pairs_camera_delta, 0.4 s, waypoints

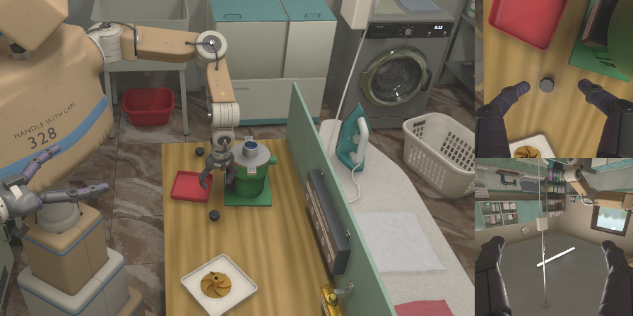R -296 19 916, 66 -39 64, -74 -48 47, 126, tips 0 -74 146, 0 74 147. L -66 82 1628, -10 67 74, 93 -19 30, 64, tips 0 41 146, 0 -40 147. Base. Camera 1226, 5 -77 -63

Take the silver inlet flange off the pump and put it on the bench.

R: position x=+0 y=+0 z=+0 rotation rx=-0.1 ry=+0.0 rz=+0.0 | L: position x=+28 y=-79 z=+3 rotation rx=+9.3 ry=+33.1 rz=+26.8 grip=+1 thumb thumb_x=+0 thumb_y=+0 thumb_z=+0 index index_x=+0 index_y=+0 index_z=+0 | base forward=+0 left=+0 turn_left=+0.0
